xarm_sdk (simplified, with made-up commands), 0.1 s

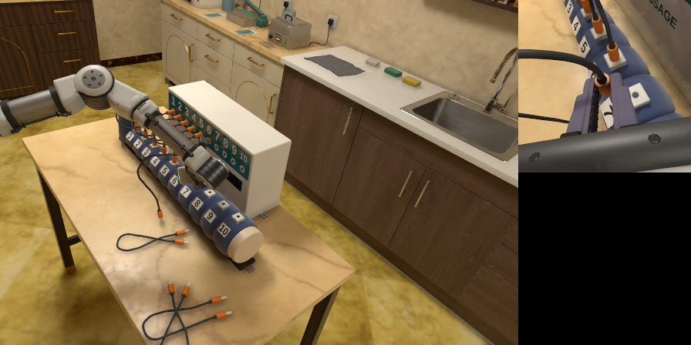R 777 -185 985, 20 80 -57, 97 -24 0, 14. Base. Camera 281 -960 1687, 58 56 -59, 75 -64 13
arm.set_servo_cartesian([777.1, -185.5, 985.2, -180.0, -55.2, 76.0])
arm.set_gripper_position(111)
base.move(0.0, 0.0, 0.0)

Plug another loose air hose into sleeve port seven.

arm.set_servo_cartesian([800.7, -192.3, 979.3, -179.8, -55.6, 75.6])
arm.set_gripper_position(0)
base.move(0.2, 0.0, 0.0)
